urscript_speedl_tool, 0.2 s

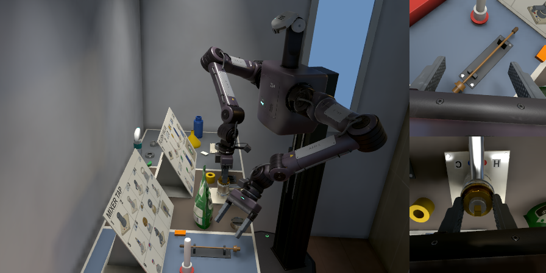R 117 757 1266, 0 100 0, 4 0 -100, 40. L 112 752 935, -56 70 -44, -62 0 79, 90. Base. Camera 860, 2 41 91, 100 -4 0

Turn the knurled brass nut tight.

speedl(in_tool([0.000, 0.002, -0.001, 0.00, 0.01, 1.81]), a=5) # right
rq_move(172) # right
speedl(in_tool([0.000, 0.000, 0.000, 0.00, 0.00, 0.00]), a=5) # left
rq_move(45) # left
set_base([0.000, 0.000, 0.00])
